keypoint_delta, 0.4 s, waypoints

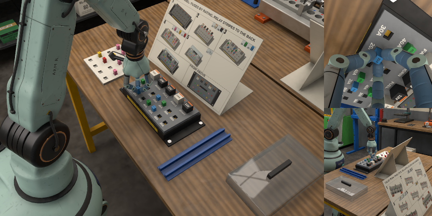R -87 786 779, 0 100 3, 81 -2 59, 11, tips 0 -12 146, 13 7 146, -12 7 146. Base. Camera 861, 0 76 66, 100 0 0

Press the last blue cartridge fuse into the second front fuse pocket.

R500509500509500507491500494t500506497i491496495m509495495
